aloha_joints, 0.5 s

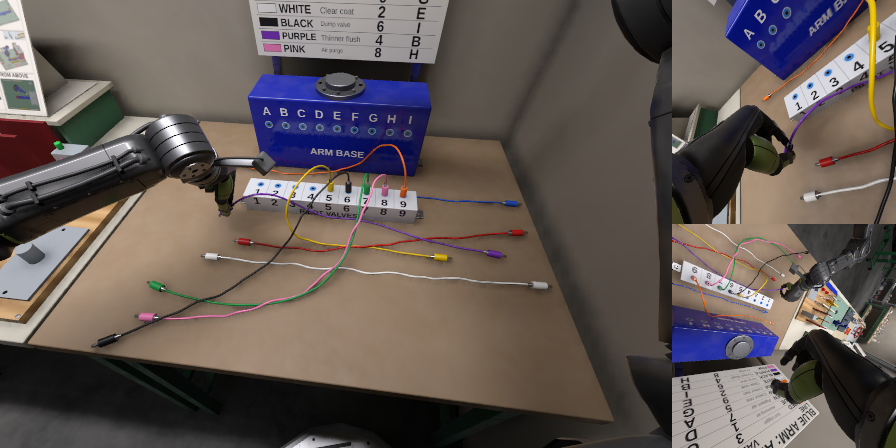R joints 124 14 -77 28 105 -96 -120, 634 -161 475, 80 -2 -60, -39 74 -54, 15, tips 15 26 124, 15 68 125, 6 44 74, -10 40 66, -21 39 60. L joints 82 36 -83 101 51 -82 57, 550 143 77, -4 15 -99, -99 10 5, 2, tips 16 -35 124, 16 -58 125, 7 -45 63, -10 -43 56, -22 -42 51. Torso joints 388. Base. Head -8 49. Camera 102 -11 505, 65 -9 -75, -14 -99 0
[1.435, 0.636, -1.447, 1.757, 0.895, -1.427, 0.987, 0.02, 0.016, -0.035, 0.124, 0.016, -0.058, 0.125, 0.007, -0.045, 0.063, -0.010, -0.043, 0.056, -0.022, -0.042, 0.051, 2.163, 0.237, -1.340, 0.485, 1.833, -1.669, -2.092, 0.15, 0.015, 0.026, 0.124, 0.015, 0.068, 0.125, 0.006, 0.044, 0.074, -0.010, 0.040, 0.066, -0.021, 0.039, 0.060, 0.388, 0.000, 0.000, 0.000, -0.140, 0.847]

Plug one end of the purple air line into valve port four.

[1.364, 0.605, -1.307, 1.674, 1.076, -1.192, 0.984, 0.00, 0.018, -0.047, 0.120, 0.018, -0.046, 0.120, 0.006, -0.045, 0.063, -0.010, -0.044, 0.056, -0.021, -0.041, 0.051, 2.164, 0.236, -1.339, 0.482, 1.833, -1.670, -2.094, 0.15, 0.016, 0.026, 0.124, 0.015, 0.067, 0.125, 0.006, 0.044, 0.074, -0.010, 0.041, 0.066, -0.021, 0.039, 0.060, 0.388, 0.000, 0.000, 0.000, -0.140, 0.847]
